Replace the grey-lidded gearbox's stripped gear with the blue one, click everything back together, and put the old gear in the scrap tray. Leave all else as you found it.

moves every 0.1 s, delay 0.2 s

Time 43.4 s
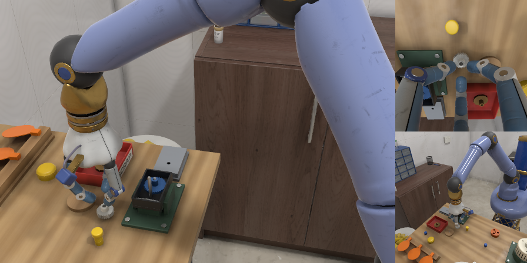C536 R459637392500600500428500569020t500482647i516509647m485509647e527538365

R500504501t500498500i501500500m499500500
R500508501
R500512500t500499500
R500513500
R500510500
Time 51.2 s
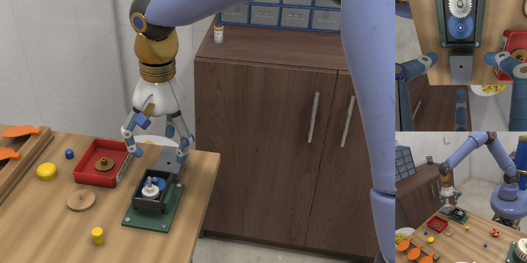C536 R485631417500600499427501569074t500454647i539523647m461523647e542536370

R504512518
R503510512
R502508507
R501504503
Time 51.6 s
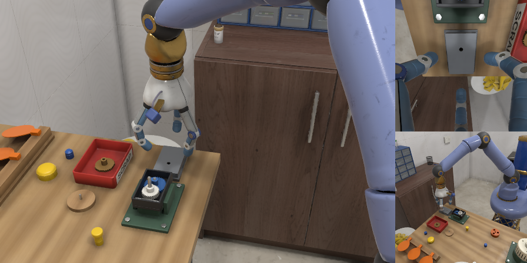C536 R488637428500600499427501569075t500454647i539523647m461523647e541541377

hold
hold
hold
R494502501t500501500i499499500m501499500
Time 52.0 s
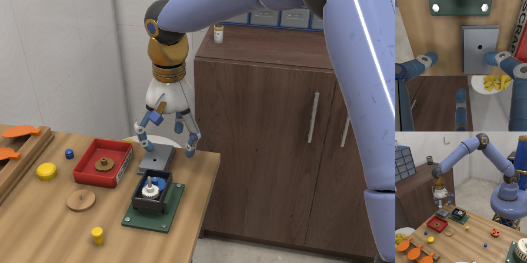C536 R488639430500600500427500569075t500454647i539523647m461523647e541543378

R488504503500499500500t500503500i497498500m503498500
R486506504i498499500m502499500
R487506504500499500500i497498500m503498500
R491507503t500503499i497498499m503498499
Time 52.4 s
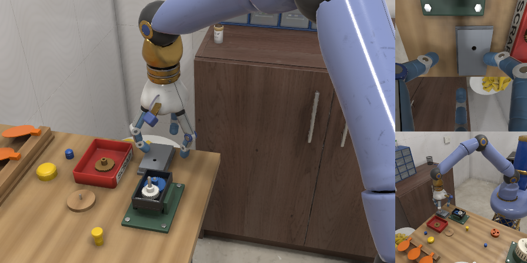C536 R485640431500600500427500568071t500456647i538522647m462522647e539544379

R494508501i498499500m502499500e499506506
R498507500t500501500i500500501e502504504
R501505500i501500500m499500500
R503503500
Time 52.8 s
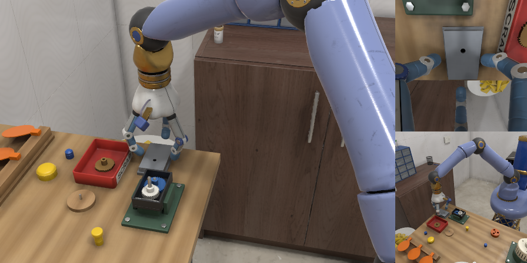C536 R481644432501600500426501568065t500459646i535520646m465520646e537548382

R504501500
R504500499
R503501499
R501502500
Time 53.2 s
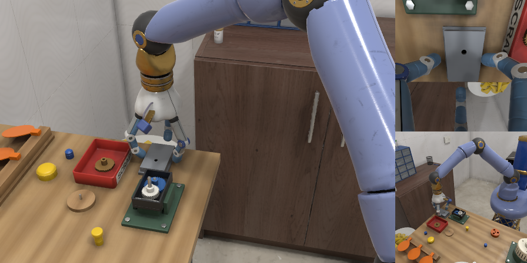C536 R483645432500600500426500568067t500459647i536520646m464520646e537548382

R500503500
R499503500
R499503500
hold
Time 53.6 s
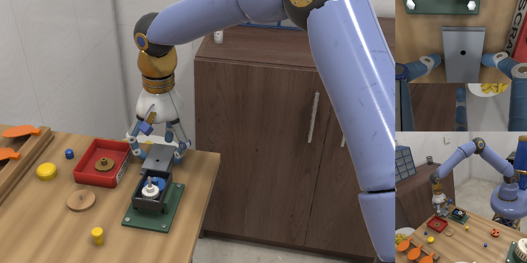C536 R483646431500600500426500568067t500459647i536520646m464520646e537548382

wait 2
Rt500505500i496498500m505498500
Ri491495500m509496500
Rt500505500i496498500m504498500
Rt500505500i496498500m504498500
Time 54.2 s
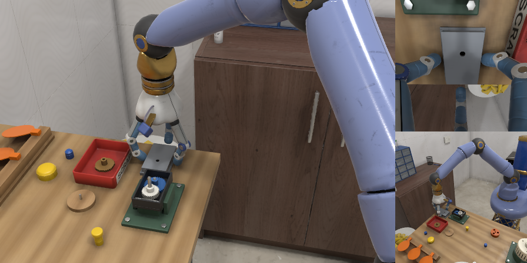C536 R483646431500600500426500568065t500460647i535520646m465520646e537548383

Rt500503499
Rt500507498i491494498m508495498
Rt500511497i485490495m513492496
Rt500511497i485489494m512493495
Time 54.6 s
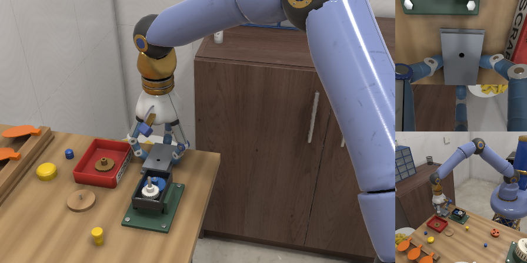C536 R483646431500600500426500568055t500464647i531519647m471517646e537548383

Rt500511497
Ri486488494m510495496
hold
Rm509496497
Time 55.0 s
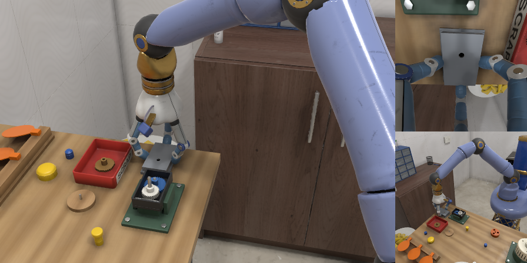C536 R483646431500600500426500568050t500465646i530519646m475514645e537548383

hold
R500496500
R500490500
R501481499
R501472497i486487494m509496497
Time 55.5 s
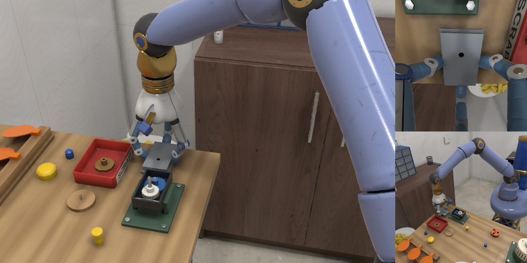C536 R483645431500600500426500568050t500465646i530518646m475515645e537548383

R500464491
R499458484
R499458474
R499463465
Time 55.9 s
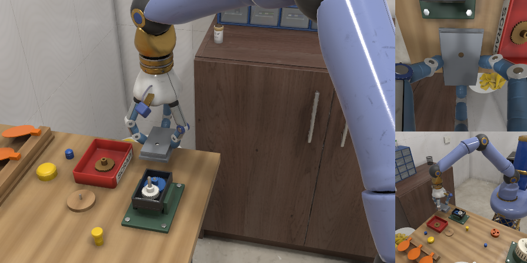C536 R483632429500600500427500568050t500465646i531518647m475515645e539543378

R499473461
R498486460499501500500
R498499463
R499510471
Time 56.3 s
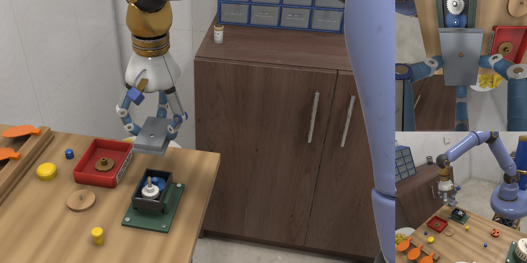C536 R482618414500600501427499568050t500465646i531518647m475515645e542533366

R500517480i486486494
R499519488e500501503
R500517494500500500500
R500513498
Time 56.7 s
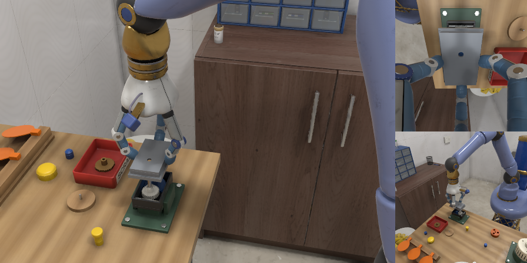C536 R482623403500600500427500569050t500465646i531518647m476515645e543529359

R500508499t500512497m507496498
hold
hold
hold
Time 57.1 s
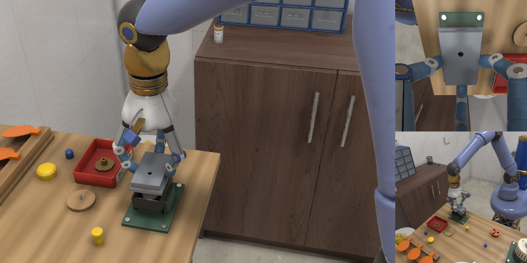C536 R482628402500600500427500569050t500465646i531517647m476515645e543530361

R500500500499500501500
R499502501498501502500m506496498
R499504501498501501500
R499504500
R500504500
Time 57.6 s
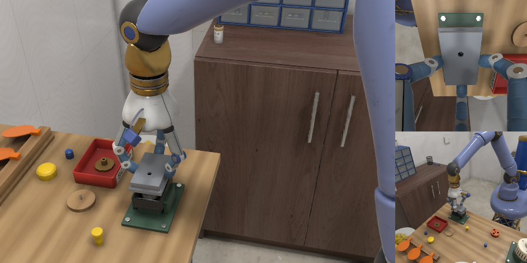C536 R482629402499600499428500569050t500465646i531517647m476515645e543530361

R500505500i485487493m505496498
R500505500
R500505500
R500503500
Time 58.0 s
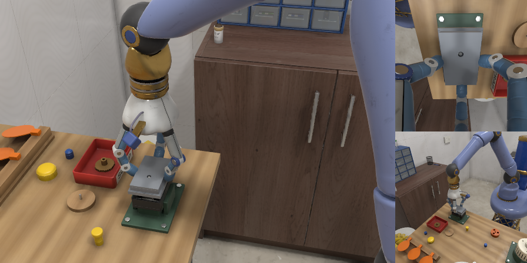C536 R481631402499600498428501569050t500465646i531517647m476515645e542531363

R500501500
Rm504496499
hold
R500500500
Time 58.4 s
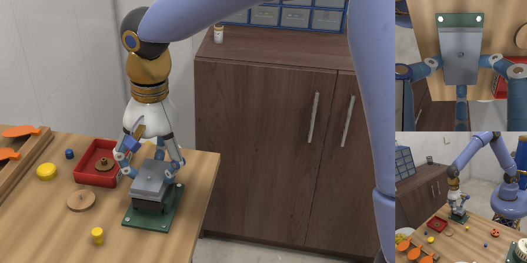C536 R481632402499600498428501569050t500464646i531517647m476515645e542531363

R500501500
R500503500
R500504500500499500500
R500504500
